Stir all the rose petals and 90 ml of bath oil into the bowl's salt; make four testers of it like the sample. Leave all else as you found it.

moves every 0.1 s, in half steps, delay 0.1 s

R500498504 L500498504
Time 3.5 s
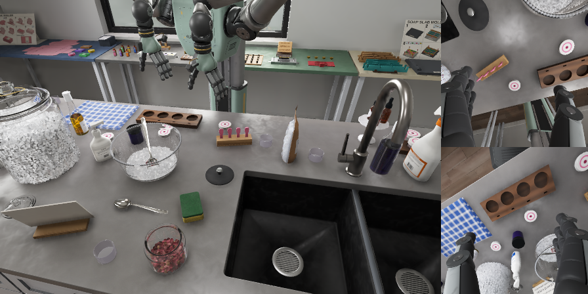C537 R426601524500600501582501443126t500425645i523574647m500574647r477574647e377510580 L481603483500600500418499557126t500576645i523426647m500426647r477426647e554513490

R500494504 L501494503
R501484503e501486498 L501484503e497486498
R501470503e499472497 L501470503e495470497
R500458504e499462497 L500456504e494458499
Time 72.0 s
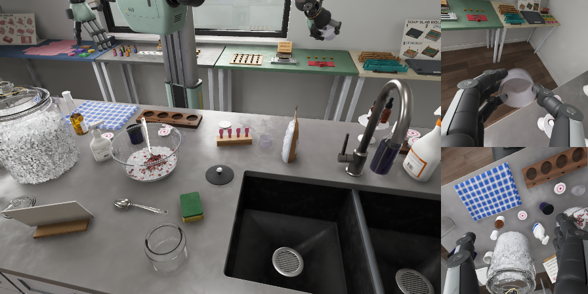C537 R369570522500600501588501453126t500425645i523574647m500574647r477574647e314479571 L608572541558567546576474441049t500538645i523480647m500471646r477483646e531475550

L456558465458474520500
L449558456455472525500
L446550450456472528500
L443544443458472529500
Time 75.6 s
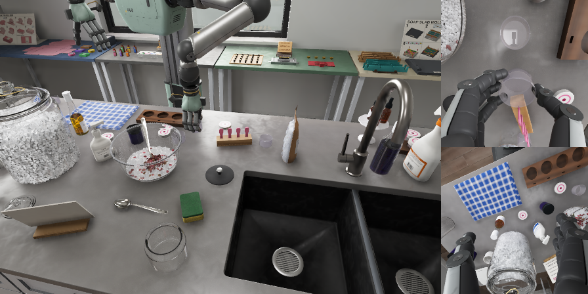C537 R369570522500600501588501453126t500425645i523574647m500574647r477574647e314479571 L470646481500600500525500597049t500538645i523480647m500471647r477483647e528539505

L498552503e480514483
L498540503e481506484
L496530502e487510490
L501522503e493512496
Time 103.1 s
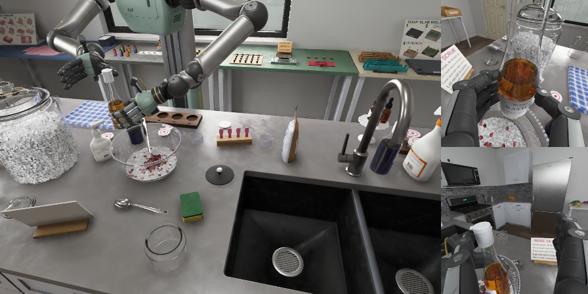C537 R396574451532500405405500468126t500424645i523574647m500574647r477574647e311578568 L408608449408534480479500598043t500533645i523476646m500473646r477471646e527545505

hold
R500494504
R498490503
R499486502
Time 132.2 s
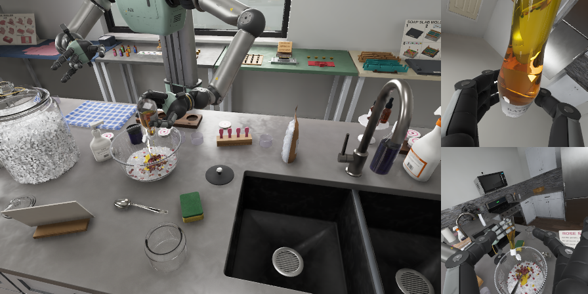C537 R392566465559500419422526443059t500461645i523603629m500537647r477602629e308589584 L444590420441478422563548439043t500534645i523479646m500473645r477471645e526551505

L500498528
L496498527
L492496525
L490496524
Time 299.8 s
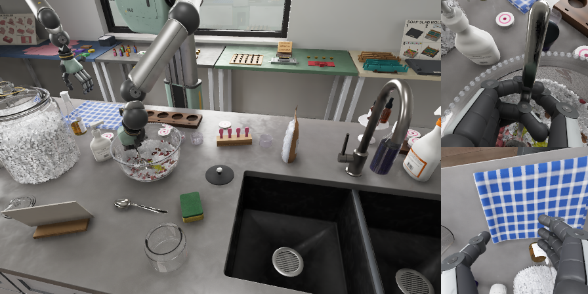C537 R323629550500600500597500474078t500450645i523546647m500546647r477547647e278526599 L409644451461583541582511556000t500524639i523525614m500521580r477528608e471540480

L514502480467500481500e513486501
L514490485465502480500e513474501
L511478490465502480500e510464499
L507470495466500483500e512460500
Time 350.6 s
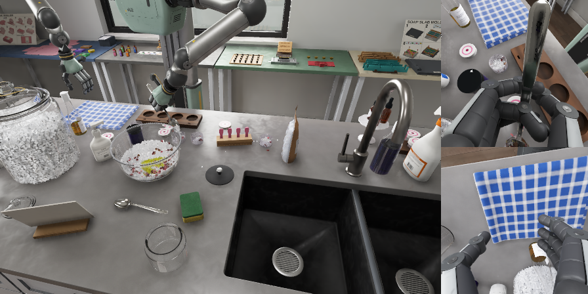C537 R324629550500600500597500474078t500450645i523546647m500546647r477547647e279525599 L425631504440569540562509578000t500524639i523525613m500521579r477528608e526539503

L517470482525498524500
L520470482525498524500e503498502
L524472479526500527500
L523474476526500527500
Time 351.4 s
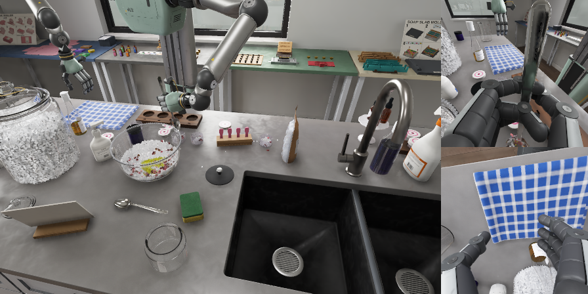C537 R324629549500600500597500474078t500450645i523546647m500546647r477547647e279525599 L435621494422527557560503580000t500524639i523525613m500521579r477528608e526542504

L505496499
hold
L500498504500500500500
hold
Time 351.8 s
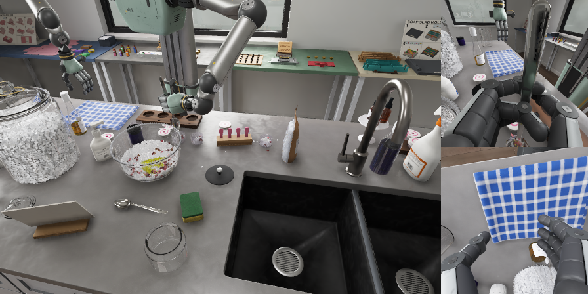C537 R324629549500600500597500474078t500450645i523546647m500546647r477547647e279525599 L436620494422524557560503580000t500524639i523525613m500521579r477528608e526543503

hold
L499498502
hold
hold
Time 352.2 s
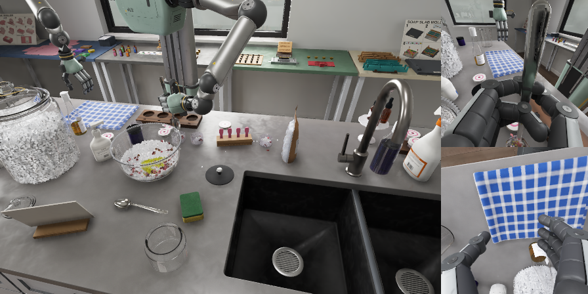C537 R324629549500600500597500474078t500450645i523546647m500546647r477547647e279525599 L436620494422524557560503580000t500524639i523525613m500521579r477528608e526543503

hold
hold
L501484503
L499466502
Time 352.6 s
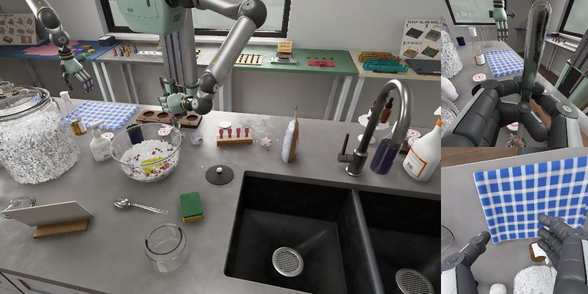C537 R324629549500600500597500474078t500450645i523546647m500546647r477547647e279525599 L436619494422524557560503580000t500524639i523525613m500521579r477528608e526543504

L499440502
L501416503
L501400503
L497400501498500499500
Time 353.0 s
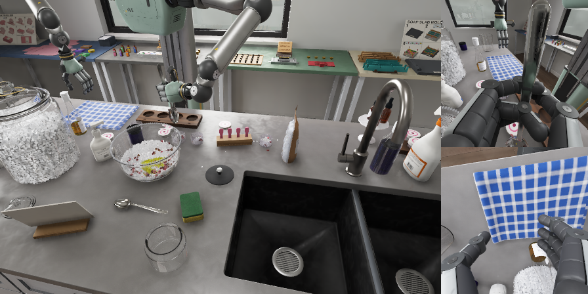C537 R324629549500600500597500474078t500450645i523546647m500546647r477547647e279525599 L436603494421524557559503580000t500524639i523525613m500521579r477528608e533537510

L490414485
L481434466500500500500
L469462438501500498500
L461486417499498497500e445494443
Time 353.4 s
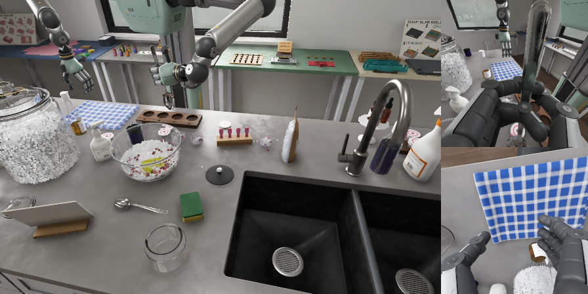C537 R324629550500600500597500474078t500450645i523546647m500546647r477547647e279525599 L433589488421525557559503581000t500524639i523525613m500521579r477528608e534535511

L455496407e432494435
L456498409498498499500e428498437
L457510415e420506439
L461524419e412510444
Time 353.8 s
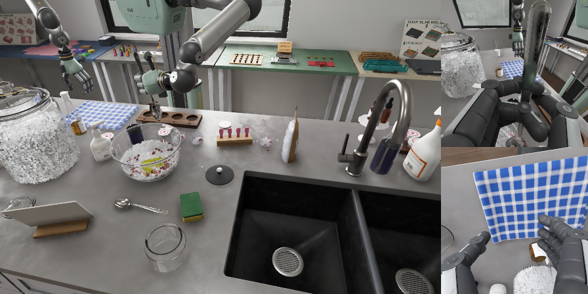C537 R324629549500600500597500474078t500450645i523546647m500546647r477547647e279525599 L423589465421526556559503581000t500524639i523525613m500521579r477528608e516535494

L464538426498498499500
L468542432
L476534454
L486522473498498499500
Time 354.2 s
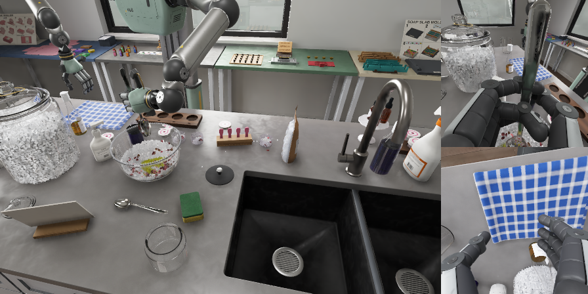C537 R323629549500600500597500474078t500450645i523546647m500546647r477547647e279525599 L416597450421526556558503581000t500524639i523525613m500521579r477528608e498538485

L496510491
hold
hold
hold
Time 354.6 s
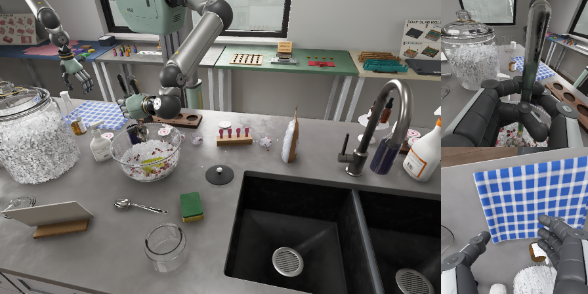C537 R324629550500600500597500474078t500450645i523546647m500546647r477547647e279525599 L415598448421527555558504581000t500524639i523525613m500521579r477528608e496539485

L490512506
L479528513500500500500
L464548523502502501500
L452566530501504503500
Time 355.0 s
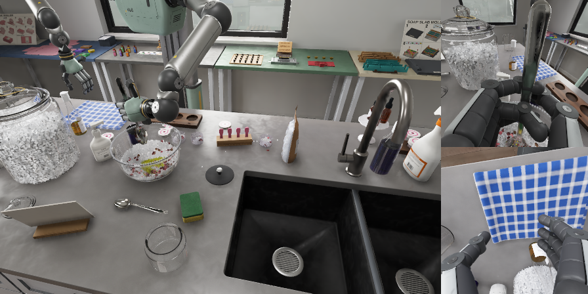C537 R324629549500600500597500474078t500450645i523546647m500546647r477547647e279525599 L411605450421526556558503581000t500524639i523525613m500521579r477528608e493544484

L458576529
L469576521498500499500
L483572513496500495500
L495566504492500490500
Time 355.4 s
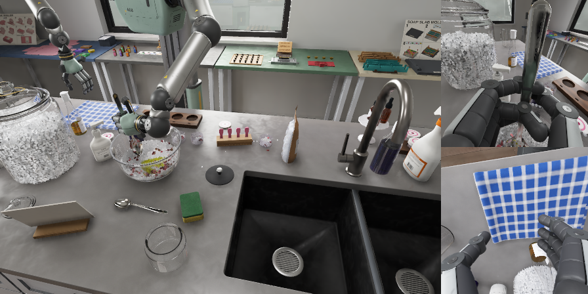C537 R323629549500600500597500474078t500450645i523546647m500546647r477547647e279525599 L404622454422527557560504580000t500524639i523525613m500521579r477528608e485554484

L505550487484500484500
L511532474476500477500
L508524475472500472500
L504524481471500471500
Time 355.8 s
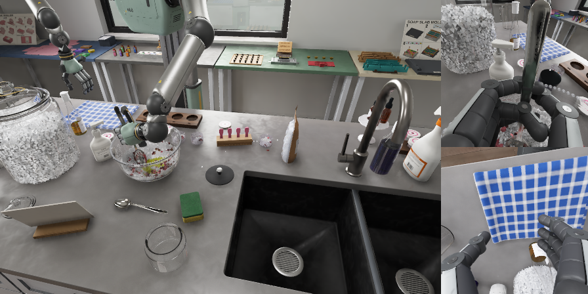C537 R323629549500600500597500474078t500450645i523546647m500546647r477547647e279525599 L405631450428547551560506579000t500524639i523525613m500521579r477528608e480550482

L503526488472500472500
L503530490472500472500
L503534495472500472500e488470493
L505534499472500472500
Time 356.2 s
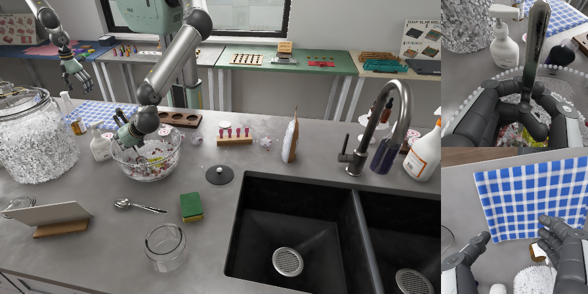C537 R323629549500600500597500474078t500450645i523546647m500546647r477547647e279525599 L405639447440570539562510578000t500524639i523525613m500521579r477528608e480543481

L511528493472500472500
L517520487474500473500
L520512486472502472500e488480497
L519502488472502472500e489480496
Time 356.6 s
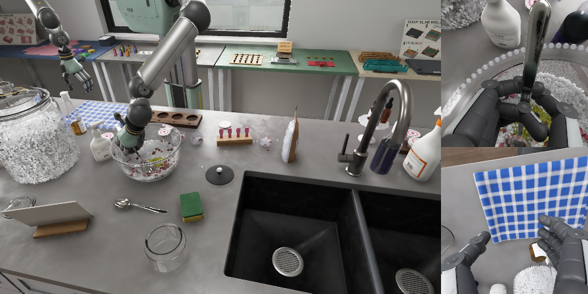C537 R323629549500600500597500474078t500450645i523546647m500546647r477547647e279525599 L408645444457587523564512576000t500524639i523525613m500521579r477528608e479538480

L515488490472500472500e492480498
Re500506500 L511476493472500472500e489474498
L506466501473500470500
L498454511475500471500
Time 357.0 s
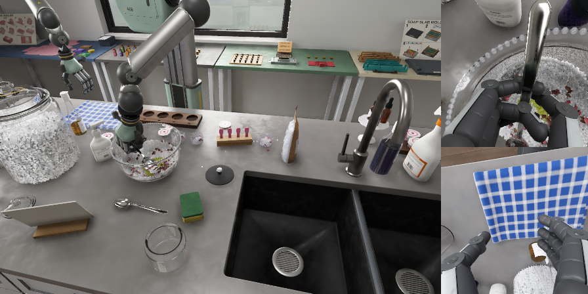C537 R324629550500600500597500474078t500450645i523546647m500546647r477547647e278526599 L411642441476597504567513573000t500524639i523525613m500521579r477528608e478532480

L484434523476502477500
L482428536480500479500
L506436550482498483500
L537454563486496487500e525460508
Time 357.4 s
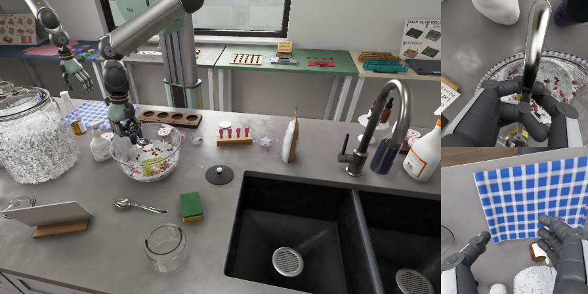C537 R323629550500600500597500474078t500450645i523546647m500546647r477547647e278526599 L409628448492599489568514572000t500524639i523525613m500521579r477528608e476521480

L557472577493492492500e543476509
L564486588498488496500e557504510
L561496594499484497500e561516510
L557498596501484498500
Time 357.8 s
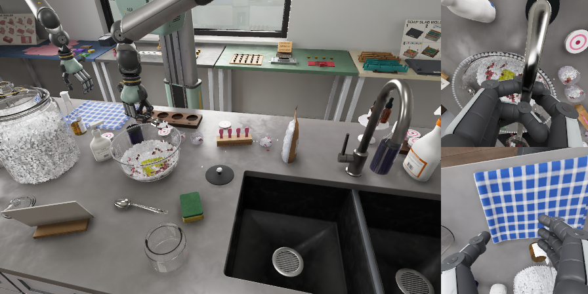C537 R324629550500600500597500474078t500450645i523546647m500546647r477547647e278526599 L422625467497599485562514577000t500524639i523525613m500521579r477528608e489520483

L556498595500484500500
L556500595500484500500
L554514594501484498500e528510507
L550532585500486500500e520522505
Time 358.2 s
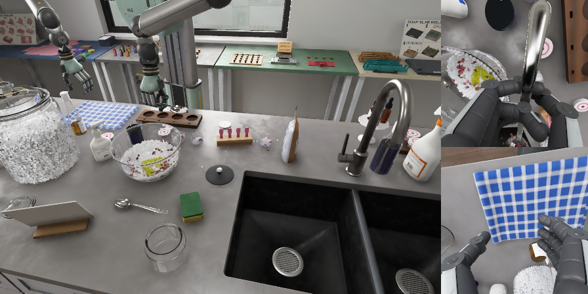C537 R323629550500600500597500474078t500450645i523546647m500546647r477547647e278526599 L434626488499599485552513584000t500524639i523525613m500521579r477528608e499523486

L530562555504492505500e519542504
L512588528507496508500e527572509
L504594509507498508500
L502586504507500508500
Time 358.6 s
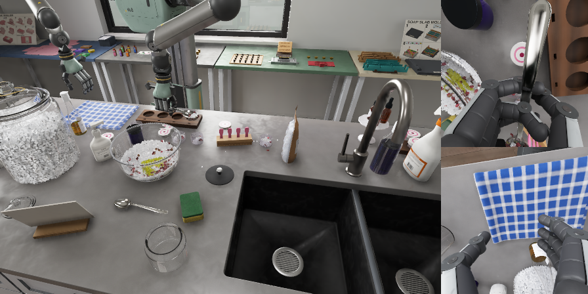C537 R323629549500600500597500474078t500450645i523546647m500546647r477547647e278526599 L438643495495599488548513587000t500524639i523525613m500521579r477528608e504536487

L501558503505502507500
L501530503501502505500
L500510504501500503500
hold
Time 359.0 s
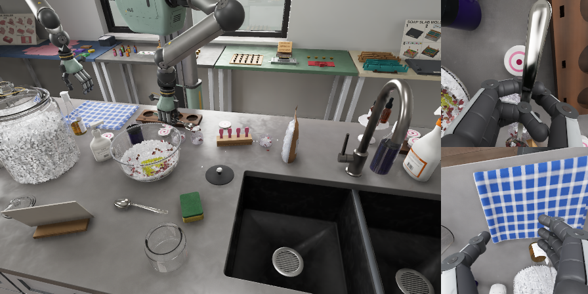C537 R324629550500600500597500474078t500450645i523546647m500546647r477547647e278526599 L438652496491599490548513587000t500524639i523525613m500521579r477528608e506541489

L499498502
L500498500
hold
hold
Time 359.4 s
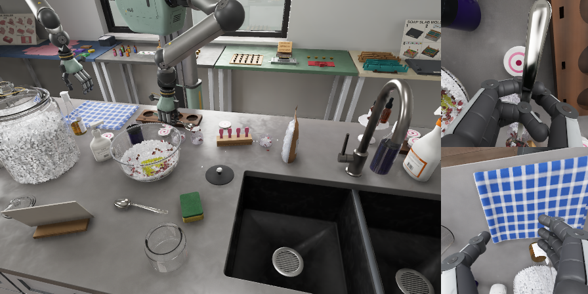C537 R323629549500600500597500474078t500450645i523546647m500546647r477547647e278526599 L438652495490599491548513587000t500524639i523525613m500521579r477528608e506541489

hold
hold
hold
hold
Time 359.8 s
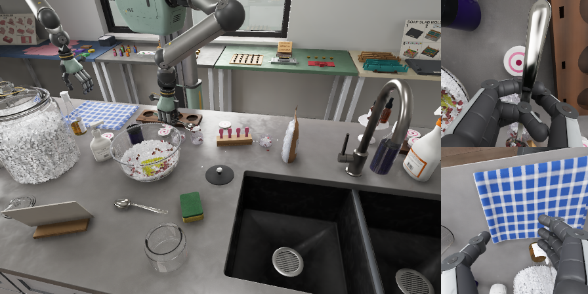C537 R323629550500600500597500474078t500450645i523546647m500546647r477547647e278526599 L438652495490599491548513587000t500524639i523525613m500521579r477528608e506541489

L500496504502500504500
L497492505506500510500
L498484508509500517500
L498478508514500524500
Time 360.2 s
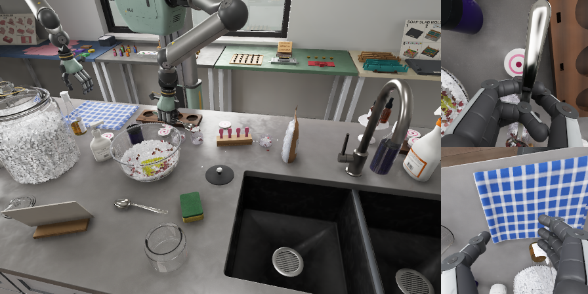C537 R323629549500600500597500474078t500450645i523546647m500546647r477547647e278526599 L437651496483598494547513587000t500524639i523525613m500521579r477528608e512540492

L499474506518500529500
L502470504520500530500
L504466500517498531500
L505464499517498531500
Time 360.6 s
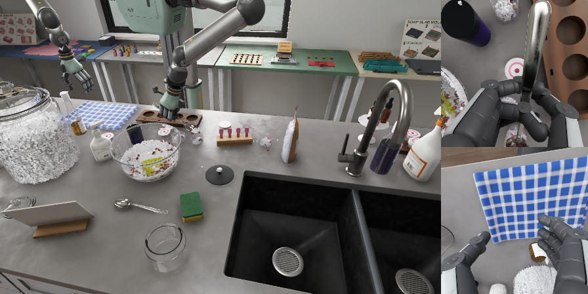C537 R324629549500600500597500474078t500450645i523546647m500546647r477547647e278526599 L437644497461592506544512589000t500524639i523525613m500521579r477528608e527538504

L509462496519500532500
L513460494519500532500
L515462495519500532500
L517464494519500532500
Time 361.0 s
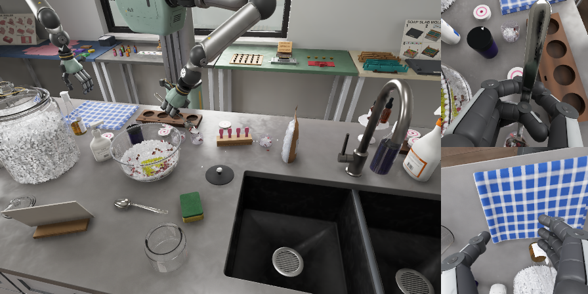C537 R324629549500600500597500474078t500450645i523546647m500546647r477547647e278526599 L439635495440578518541510591000t500524639i523525613m500521579r477528608e537537515

L519466491517500531500
L521466487519500532500
L523468488520500530500
L524470486519498532500
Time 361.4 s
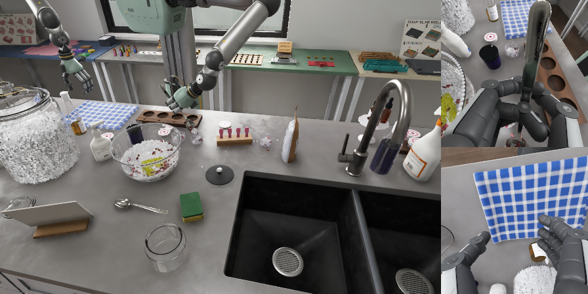C537 R324629549500600500597500474078t500450645i523546647m500546647r477547647e278526599 L444628493424559527539508592000t500524639i523525613m500521579r477528608e540537519

L527472486519498532500
L529476487517500531500
L530478485517500531500
L527482486516500528500
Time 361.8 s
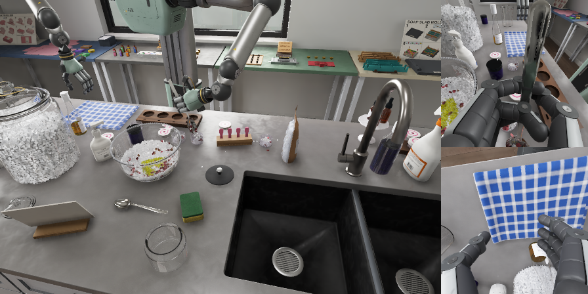C537 R324629549500600500597500474078t500450645i523546647m500546647r477547647e278526599 L451622489413536533537505593000t500524639i523525613m500521579r477528608e540538519

L519488491511500520500
L512492495508500514500
hold
L501496503
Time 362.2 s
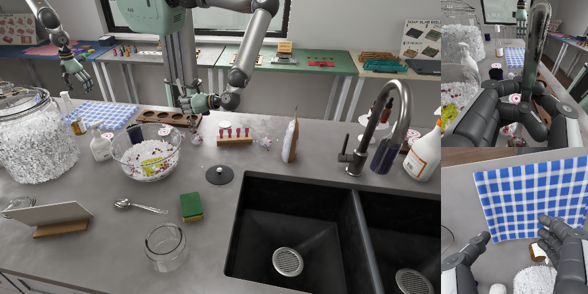C537 R324629549500600500597500474078t500450645i523546647m500546647r477547647e278526599 L454620487409524535537503593000t500524639i523525613m500521579r477528608e538539517

hold
hold
hold
hold
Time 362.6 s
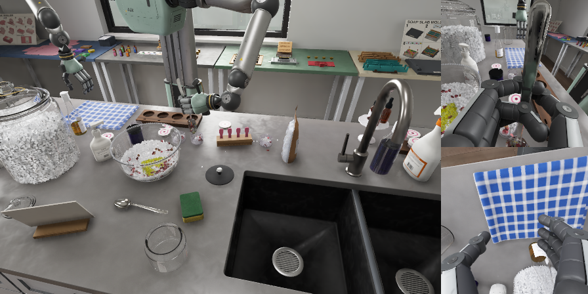C537 R324629549500600500597500474078t500450645i523546647m500546647r477547647e278526599 L454620487409524535537503593000t500524639i523525613m500521579r477528608e538539517

hold
L500484504
L500464504
L501436503
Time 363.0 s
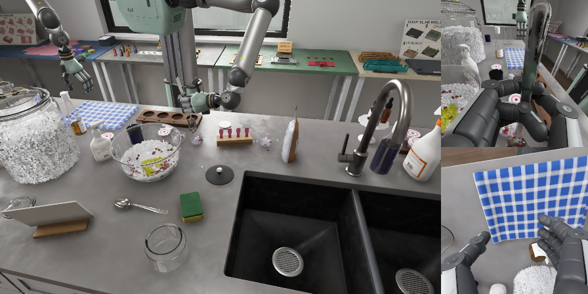C537 R324629549500600500597500474078t500450645i523546647m500546647r477547647e278526599 L454617487409524535537503593000t500524639i523525613m500521579r477528608e540538519

L501412503498502499500
L500396504499504497500
L496396502499506497500
L480416486500506500500
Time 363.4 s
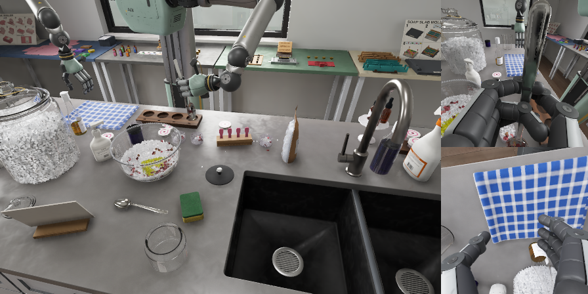C537 R324629550500600500597500474078t500450645i523546647m500546647r477547647e278526599 L454596487410525537538503592000t500524639i523525613m500521579r477528608e545534528

L460442465500506500500
L440470444500508500500
L427488430498508499500
L423494425498506499500
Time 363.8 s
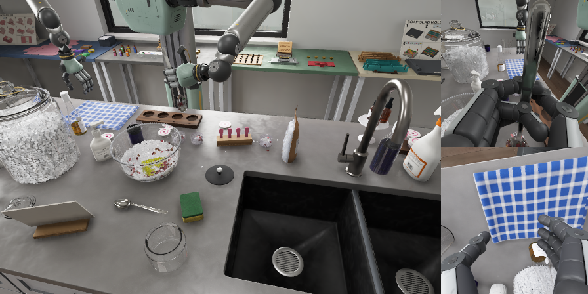C537 R324629549500600500597500474078t500450645i523546647m500546647r477547647e279526599 L443588476413525541544503590000t500524639i523525613m500521579r477528608e538535516

L423496425498506499500e426502413
L425502431498506499500e419500416
L426508432498506499500
L432530435499504497500
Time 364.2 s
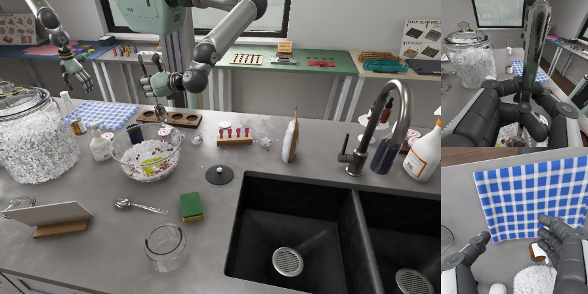C537 R324629549500600500597500474078t500450645i523546647m500546647r477547647e278526599 L426589459415526546549503587000t500524639i523525613m500521579r477528608e520536498

L438546440499504497500
L449550461496508495500
L462544482490512489500
L477532507484516484500
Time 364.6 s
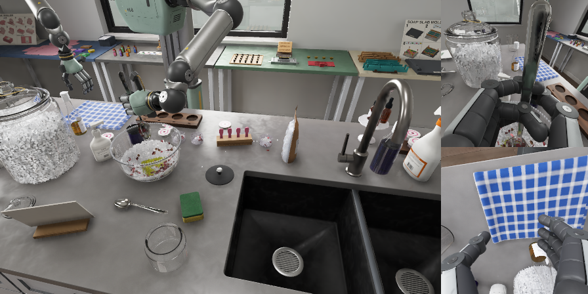C537 R323629549500600500597500474078t500450645i523546647m500546647r477547647e278526599 L416598449419529550553504584000t500524639i523525613m500521579r477528608e505539488

L490526524481520482500
L496526530479522481500
L499528530477522480500
L501530531477524480500
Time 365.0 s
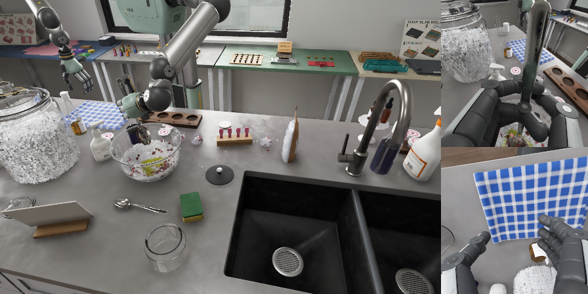C537 R324629550500600500597500474078t500450645i523546647m500546647r477547647e278525599 L413606454434549556568507573000t500524639i523525613m500521579r477528608e493530483

L504532528476524481500
L504534528475524483500
L507534527475522483500
L510536527475520483500e475484495
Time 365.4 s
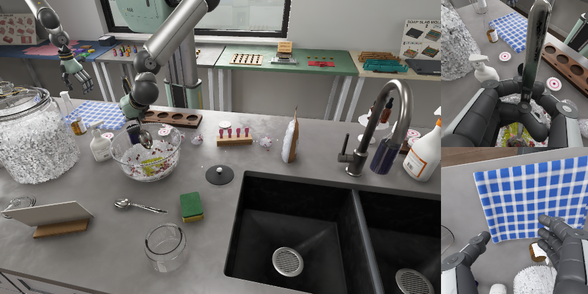C537 R323629549500600500597500474078t500450645i523546647m500546647r477547647e278526599 L414615460451567556580509559000t500524639i523525613m500521579r477528608e486522482

L511538525472520484500e484494495
L513540521471520486500e490500497
L513542517472518488500e494508499
L518556506477514491500e490526497
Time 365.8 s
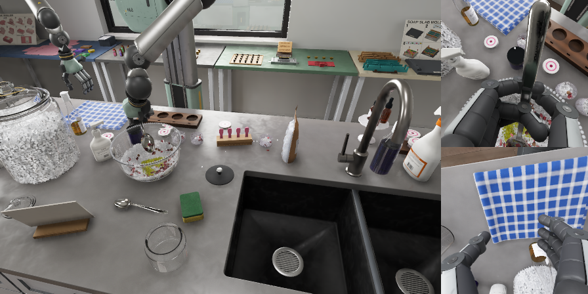C537 R323629550500600500597500474078t500450645i523546647m500546647r477547647e278526599 L417625464466582546589511545000t500524639i523525613m500521579r477528608e485522482

L518564492485510494500e483542493
L515562486e480550491
L511550485e481550496
L506538485e481544496
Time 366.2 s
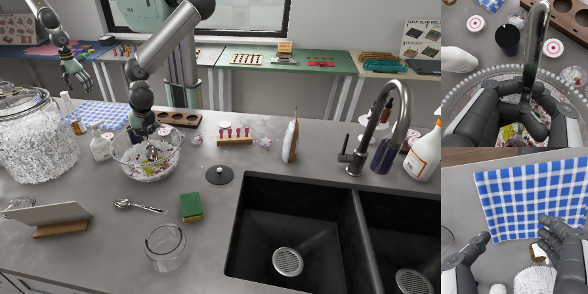C537 R323629549500600500597500474078t500450645i523546647m500546647r477547647e278525599 L420638461471586542591511540000t500524639i523525613m500521579r477528608e482532481

L506530490e484536500
L504520493
L502510497
L502504501
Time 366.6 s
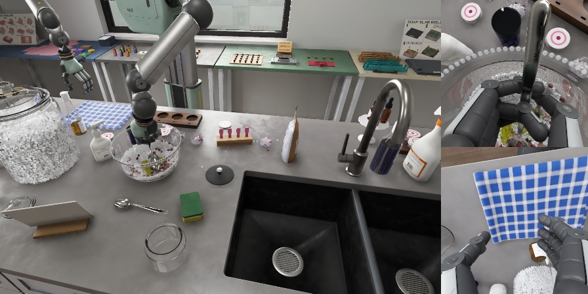C537 R323629550500600500597500474078t500450645i523546647m500546647r477547647e278526599 L421643458471586542591511540000t500524639i523525613m500521579r477528608e480537480

hold
hold
hold
hold
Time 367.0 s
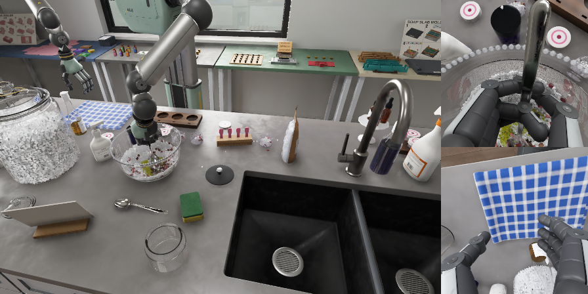C537 R323629549500600500597500474078t500450645i523546647m500546647r477547647e278526599 L421644458471586542591511540000t500524639i523525613m500521579r477528608e480537480

hold
L500500500498500499500
L501504498496500500500
L502510497494500499500
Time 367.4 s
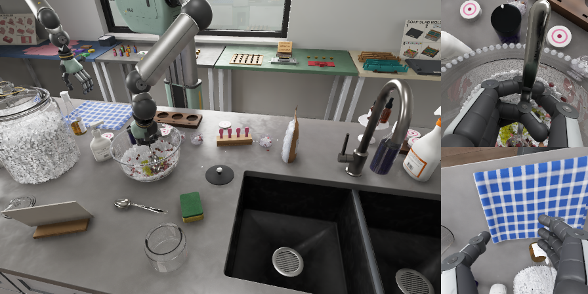C537 R323629549500600500597500474078t500450645i523546647m500546647r477547647e278526599 L421644458471587540591512540000t500524639i523525613m500521579r477528608e480537480

L503512495492500498500
L503510495492500498500
L504506498
hold
